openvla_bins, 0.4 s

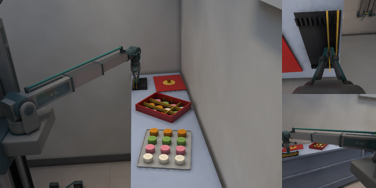R -32 -97 2280, 6 90 44, -100 6 2, 3. Base. Camera 938, -6 -90 -44

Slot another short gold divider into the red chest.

129 115 117 128 128 128 0 128 128 128
